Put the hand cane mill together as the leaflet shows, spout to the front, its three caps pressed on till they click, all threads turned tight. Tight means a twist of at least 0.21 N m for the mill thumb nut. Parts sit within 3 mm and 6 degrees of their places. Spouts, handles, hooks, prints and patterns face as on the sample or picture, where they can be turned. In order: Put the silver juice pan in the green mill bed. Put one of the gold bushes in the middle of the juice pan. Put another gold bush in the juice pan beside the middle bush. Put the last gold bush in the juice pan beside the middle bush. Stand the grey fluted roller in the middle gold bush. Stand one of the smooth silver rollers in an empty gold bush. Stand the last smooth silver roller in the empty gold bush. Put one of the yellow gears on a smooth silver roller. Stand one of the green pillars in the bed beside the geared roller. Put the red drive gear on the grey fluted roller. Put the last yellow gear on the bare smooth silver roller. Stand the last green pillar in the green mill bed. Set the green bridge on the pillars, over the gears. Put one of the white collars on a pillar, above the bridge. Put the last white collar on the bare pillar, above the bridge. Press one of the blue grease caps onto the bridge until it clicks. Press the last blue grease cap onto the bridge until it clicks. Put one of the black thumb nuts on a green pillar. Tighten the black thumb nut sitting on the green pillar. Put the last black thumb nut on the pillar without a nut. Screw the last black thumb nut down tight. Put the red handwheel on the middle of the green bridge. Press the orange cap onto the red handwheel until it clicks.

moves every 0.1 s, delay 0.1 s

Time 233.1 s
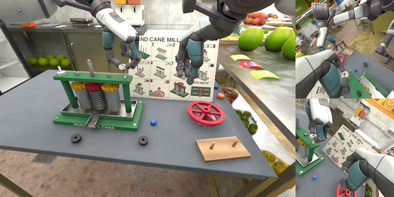C536 R532547344500600500487500599029t521534653i534582654m509583654e642513274 L481546355499600501407499537010t525464634i527424635m509445581e372502300 E507536

L501504500
L500505500
L500504500
L500504500
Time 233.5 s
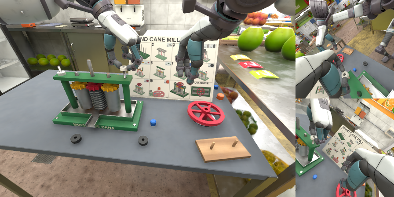C536 R532547344500600500487500599029t521534653i534582654m509583654e642513275 L482548355498600501407498537010t525464634i527424635m509445581e372502301 E508536

hold
hold
hold
L500506500
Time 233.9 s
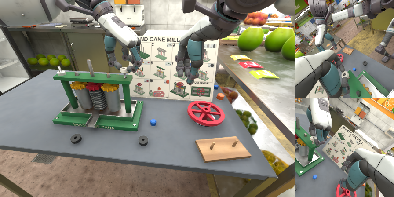C536 R532547344500600500487500599029t521534653i534582654m509583654e642513274 L482549355498600501407498537010t525464634i527424635m509445581e372503301 E507536

L500512500
L500514501
L500512500
L500509500
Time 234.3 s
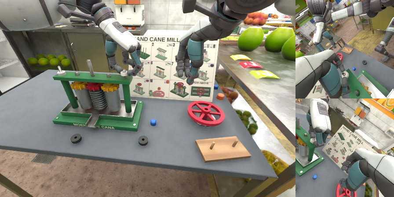C536 R532547344500600500487500599029t521534653i534582654m509583654e642513274 L482553355498600501407498537010t525464634i527424635m509445581e371504301 E507536

L500505500501500500500
L500502500
hold
hold
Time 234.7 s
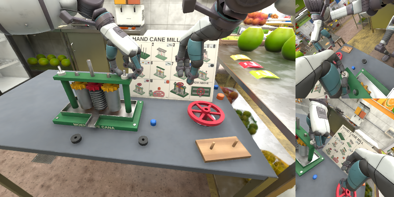C536 R532547344500600500487500599029t521534653i534582654m509583654e642513275 L482555355498600502407498537010t525464634i527424635m509445581e371505301 E507536

L500500500t500498499i500502499
L500499500t500500501i500501500e501503502
Lt500501500i500499500
hold
L500500500500500500500t500501499i500499500
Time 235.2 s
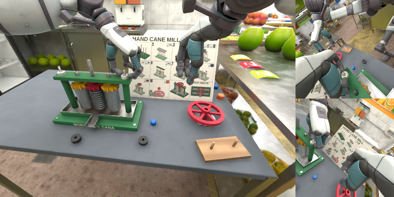C536 R532547344500600500487500599029t521534653i534582654m509583654e642513274 L482555355498600502407498537012t525466634i527422636m509445581e371506301 E507536

L500500500t500502500i500499500
Lt500505500i499494500m500500501
Li499493500m500501505
Lt500501500i499495500m500501508
